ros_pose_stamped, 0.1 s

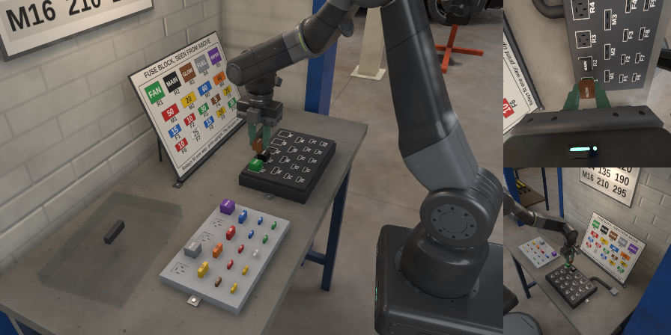R 509 -243 99, 0 1 -100, -98 18 0, 27. Base. Camera 279 631 653, 23 -79 -58, -96 -27 -1
pose: {position: {x: 0.5087, y: -0.2431, z: 0.0991}, orientation: {x: -0.640, y: 0.768, z: 0.002, w: 0.003}}
gripper: {position: 0.0268}
base: {forward: 0.0000, left: 0.0000, turn_left: 0.000}

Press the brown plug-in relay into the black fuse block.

pose: {position: {x: 0.5000, y: -0.2904, z: 0.0952}, orientation: {x: -0.640, y: 0.769, z: 0.000, w: 0.001}}
gripper: {position: 0.0000}
